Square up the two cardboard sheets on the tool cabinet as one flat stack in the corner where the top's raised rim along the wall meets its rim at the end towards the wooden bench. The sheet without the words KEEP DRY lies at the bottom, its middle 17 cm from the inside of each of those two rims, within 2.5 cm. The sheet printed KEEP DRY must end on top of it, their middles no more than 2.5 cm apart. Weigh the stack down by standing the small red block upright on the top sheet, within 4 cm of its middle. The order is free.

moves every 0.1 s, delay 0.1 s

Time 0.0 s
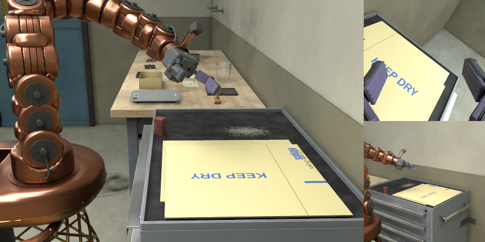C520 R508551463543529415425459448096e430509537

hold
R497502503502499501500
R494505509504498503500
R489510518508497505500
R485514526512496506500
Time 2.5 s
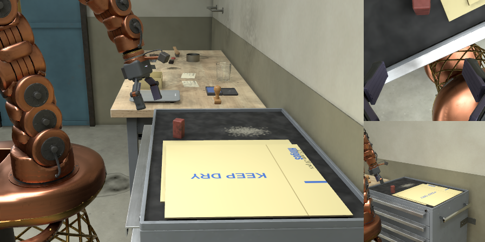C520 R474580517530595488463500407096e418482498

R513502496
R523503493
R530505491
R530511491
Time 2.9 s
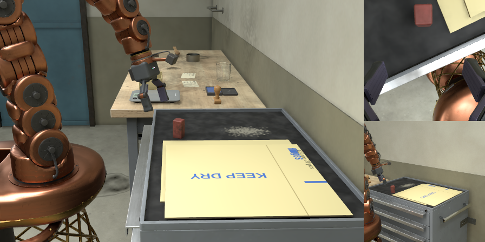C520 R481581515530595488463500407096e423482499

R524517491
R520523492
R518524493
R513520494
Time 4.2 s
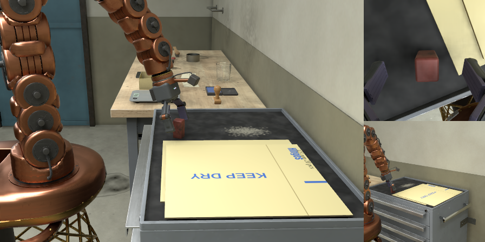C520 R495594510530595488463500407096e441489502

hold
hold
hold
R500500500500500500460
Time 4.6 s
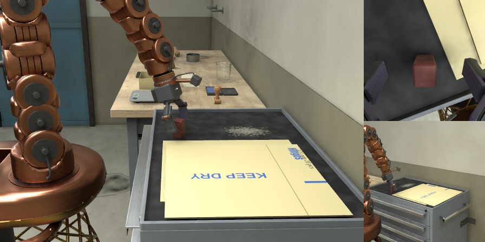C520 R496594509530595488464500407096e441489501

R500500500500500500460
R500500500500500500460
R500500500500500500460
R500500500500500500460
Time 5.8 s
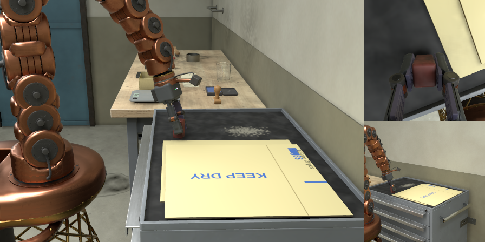C520 R496594509530595488464500407026e441489501

hold
R500495499
R500487499
R503479495
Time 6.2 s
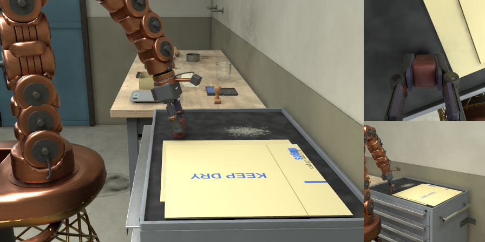C520 R496593509530595488464500407026e441488501

R507473489500501500500
R515475478500502500500
R522485464500503500500
R528495455500503500500e517501474
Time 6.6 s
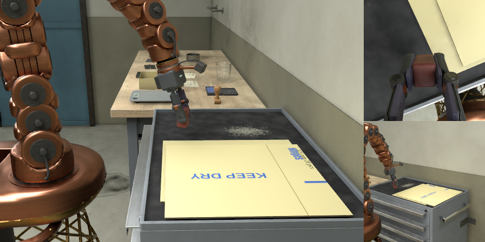C520 R500583503530595488463500407026e440484492

R530498452499503499500e520503474
R531499451499503499500e521505472
R531499450499503499500
R531499450499503499500
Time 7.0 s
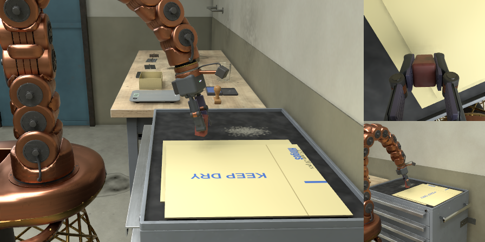C520 R513583483529595488459501409026e448485480

R530498450499503499500
R530500450499503499500
R531499450499503499500
R528502455499503499500
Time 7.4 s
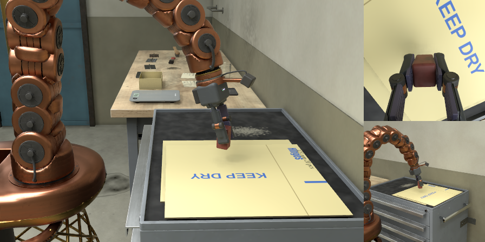C520 R525583462528595486455501411026e457489465

R523507464
R515511477498502499500
R507516489
R502513497499500499500
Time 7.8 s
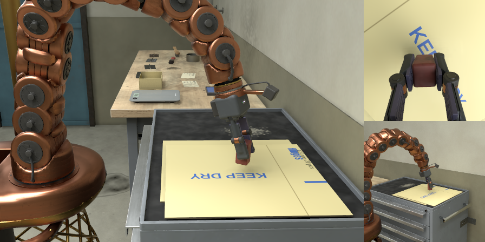C520 R534587448528595485452500412026e465494456

R500506500
hold
hold
hold
R500502501
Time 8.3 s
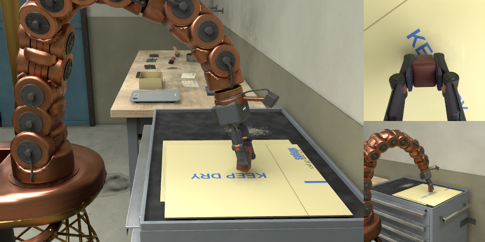C520 R534589448529594484452500412026e466495456

R500505500
R500506500
R499505500
R500503500
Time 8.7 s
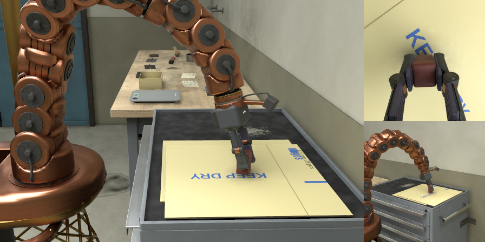C520 R534592448529595484452500412026e467496456

R500502500500500500527
R501500500
hold
hold
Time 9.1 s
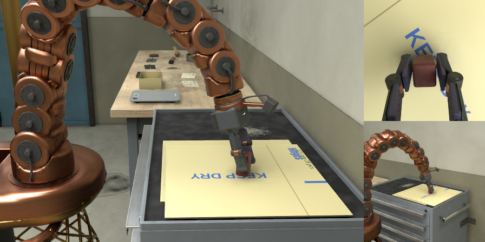C520 R534592448529595484452500412037e468497456

hold
hold
hold
hold
R497492501
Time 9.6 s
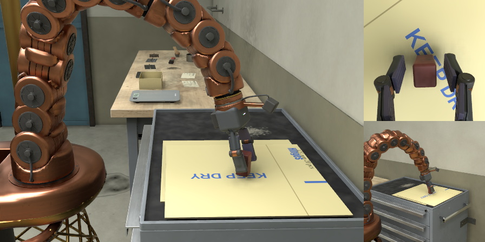C520 R534592448529595484452500412053e468497456

R494483503500500500460
R491469504500500500460
R489463501500500501460
R492470487500500501460
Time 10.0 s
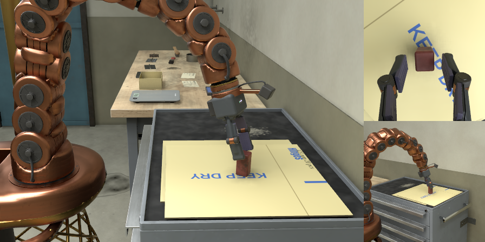C520 R531583449529594484452500412043e463493457

R497484471500500500461
R501500462497500495500
R501513462494501489500
R499522465492501485500
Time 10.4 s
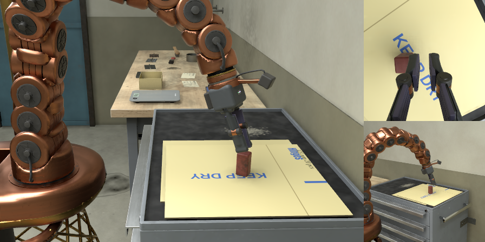C520 R530578438534592482453500412008e457491450

R497525468492500485500
R496526478494499488500
R497526487496499492500
R498523494
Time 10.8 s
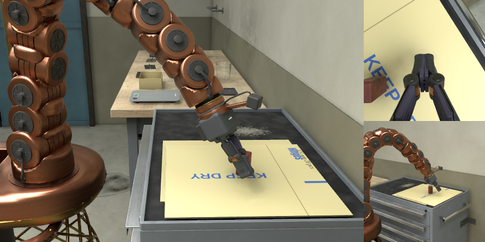C520 R530589427549583473452499412000e456494453

R498519498
R498514500
R499511500
R500506500
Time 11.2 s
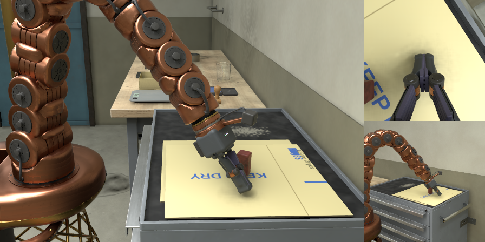C520 R529595426551581472453500412000e461498457

hold
hold
R500502500
R500504501
R501504505
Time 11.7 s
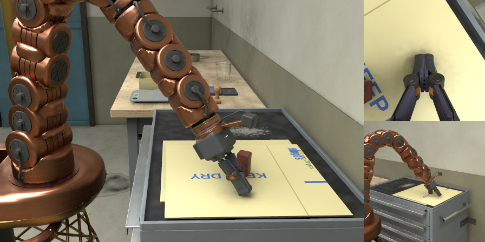C520 R529596425551581472453500412000e461498457

R501504510
R502504516
R502504518501500501500
R502504517
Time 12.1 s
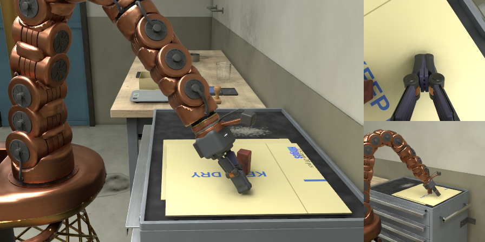C520 R529596429552581472453499412000e463498462

R502504515
R501504509
hold
hold
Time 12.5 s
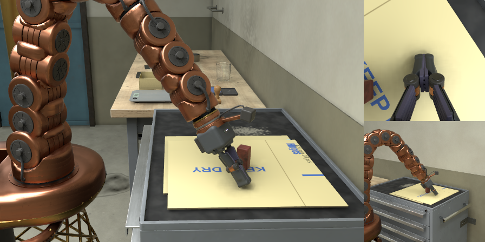C520 R530596434552581472452500412000e463498467

R500496499
R500488496
R498483482
R497484468
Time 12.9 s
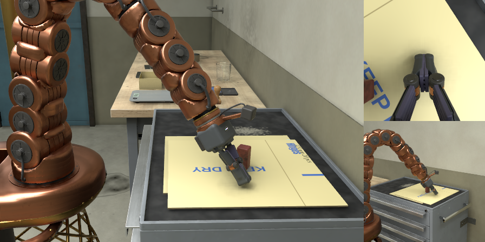C520 R530594434551581473453500412000e461497464

R495490454
R494496450
R493504457
R496508469
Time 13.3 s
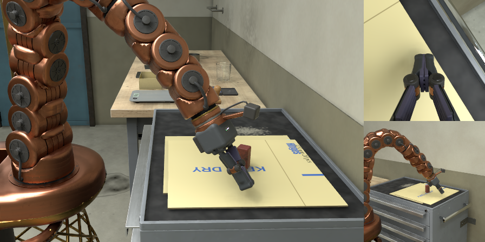C520 R528590417551582473453500412000e454497445

R499513484
R499517494
R499515500
R500510500
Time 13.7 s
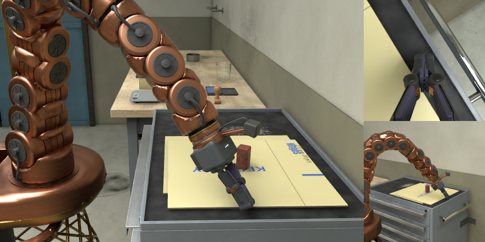C520 R527595409551582473453500412000e455500438

R500505500
hold
hold
hold
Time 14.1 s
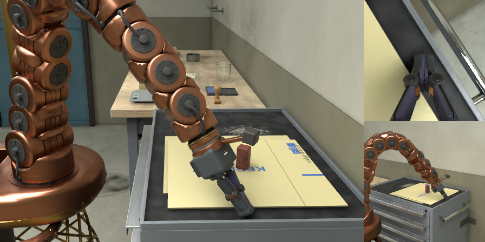C520 R527598409551581472452500412000e457501440

R501500505
R501500510
R502500513
R502500515
R503500522
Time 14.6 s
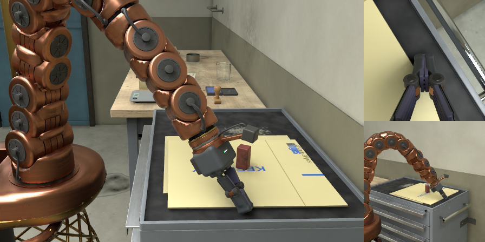C520 R527598412551581472452500412000e459501443

R503500528
R503500533
R503500535
R504500537
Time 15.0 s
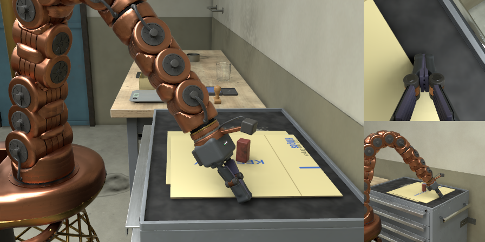C520 R528598423551581472452500412000e462499455

R504501537
R504501537
R504501537
R504501537
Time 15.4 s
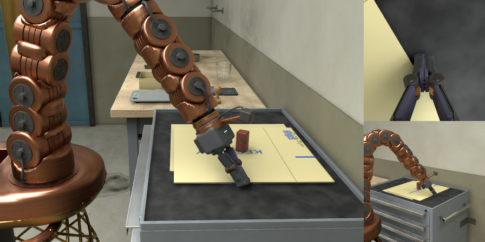C520 R530598438551581472452500412000e464499470

R504501537
R504501537
R504500537
R504500537
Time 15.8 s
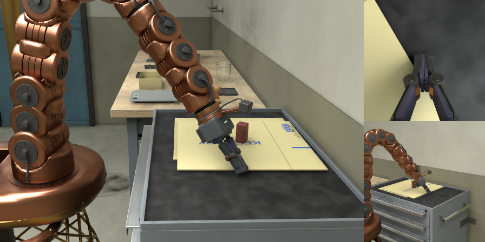C520 R532598453551581472452500412000e465499484

R504500537
R504500536
R503500534
R503500528
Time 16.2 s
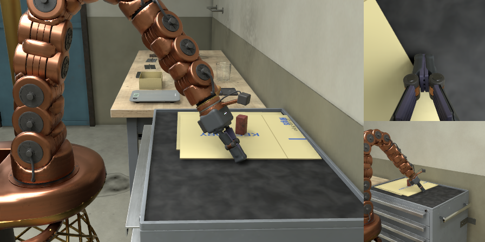C520 R533598468551581472452500412000e464500496

R503500522
R503500516
R502500512
R501500510
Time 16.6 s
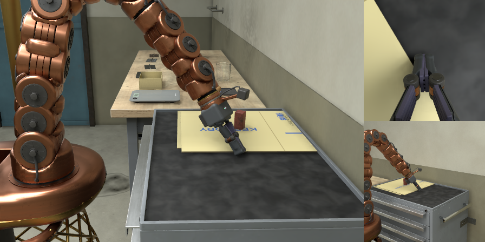C520 R534598478551581472452500412000e464500503

R501500508
R501500505
hold
hold
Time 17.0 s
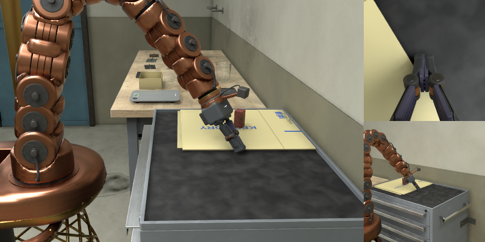C520 R535598481551581472452500412000e464500505

R499500495
R496498489
R488490488
R479482493
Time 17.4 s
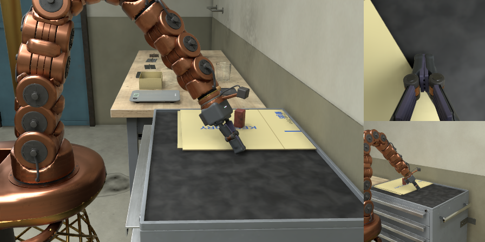C520 R534598479551581472453500412000e464500503

R474482504503497502500
R472487513506494505500
R473494522510491508500
R475498529512489508500
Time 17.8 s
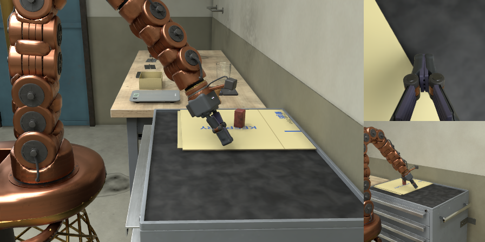C520 R524591480550584478456503410000e453493496

R476501531513488509500e492495453
R476501531513487510500
R476500532513487509500
R476500531513487509500
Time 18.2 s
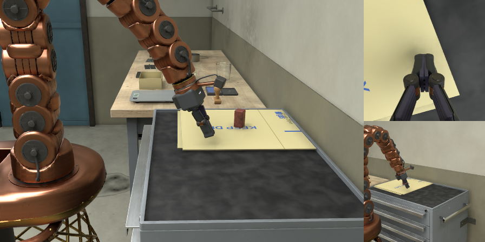C520 R514591492542591500470514406000e449490478

R476500532513487509500
R476500531513487510500
R475500532513487510500
R475500532514488510500
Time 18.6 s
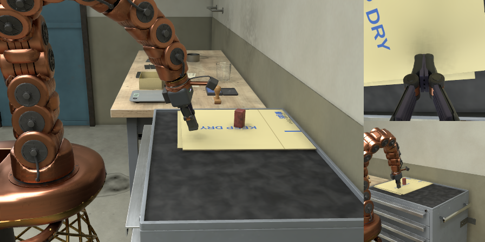C520 R504591505529593523485528405000e448495462

R475500532514488509500
R475501531513487509500
R476501530513487509500e514527485
R478502528512488508500e514522492
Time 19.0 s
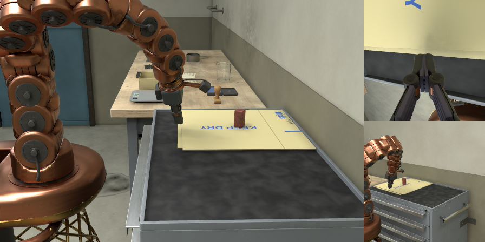C520 R494591518512589543496544410000e452506451

R484509519508492506500e513517497
R492517509504496503500e512514499
R499518503
R503513500
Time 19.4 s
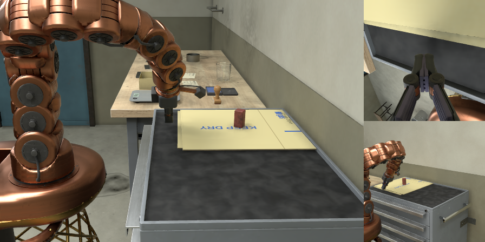C520 R487595526499584554502554416000e457513450

R507506500
R510502500
R511500501
R510500501
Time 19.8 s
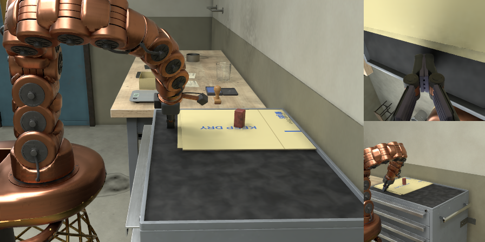C520 R490599527498584554503554416000e460516450

R509500500
R509500500e506498504
R506500500e504497504
R503501500e501498502
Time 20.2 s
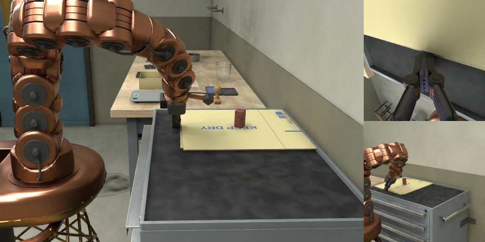C520 R493598527498584554502554416000e463516451

Re501500501
hold
hold
R496500500
R490497500
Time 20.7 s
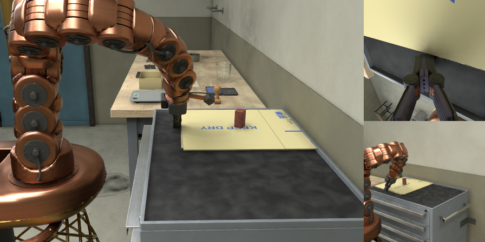C520 R494598527498584554503554416000e463516451

R488486499
R491473499500500500540
R493459500500500500540
R493451501500500501540e479475499
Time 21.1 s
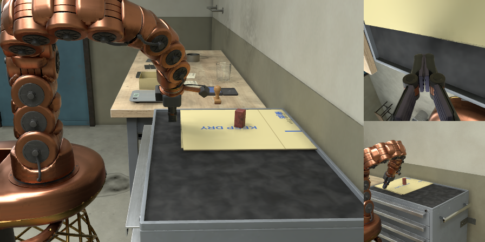C520 R490591526499584554502554416002e458512450

R495448501501500501540e481472501
R495452501501499501540e484476500
R495464501500499500540e489484500
R497475501500500500540e493490500
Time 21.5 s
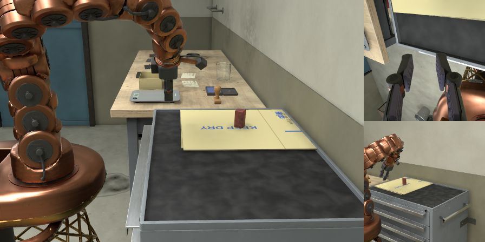C520 R487571526499584554502554416036e450501450

R498488500500499501540
R499496500500499501540
R500499500500500500538
hold
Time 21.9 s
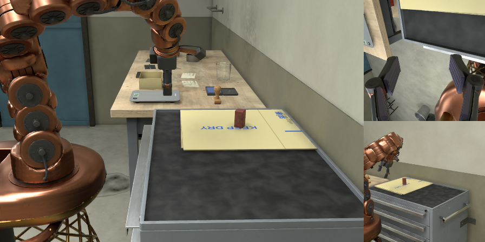C520 R487566526498584554503554416071e448499450

R501500500
hold
hold
hold
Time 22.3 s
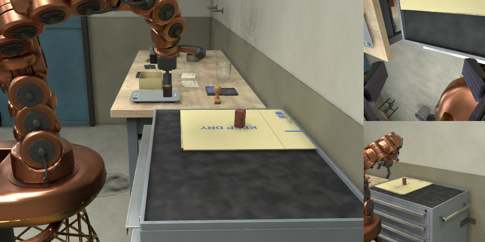C520 R487566527499584554503554416096e448499450

R501500500
hold
hold
hold
hold
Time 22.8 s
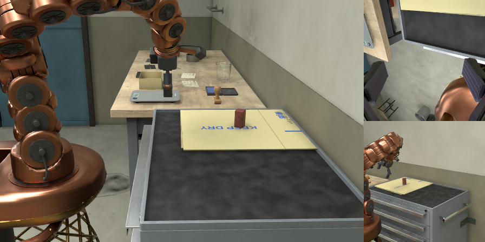C520 R487566527499584554503554416096e448499450

hold
hold
hold
hold
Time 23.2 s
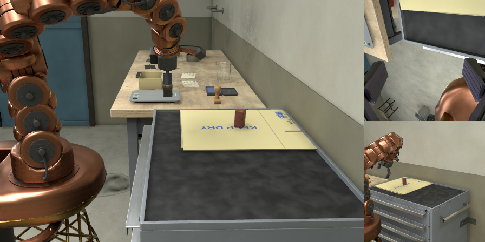C520 R487566527499584554502554416096e448499450

hold
hold
hold
hold
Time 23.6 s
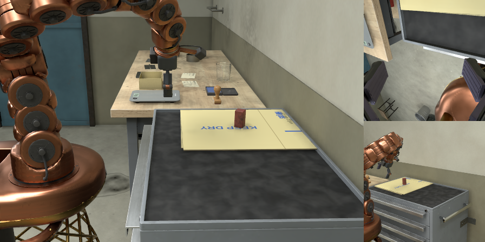C520 R487566527499584554502554416096e448499450

done
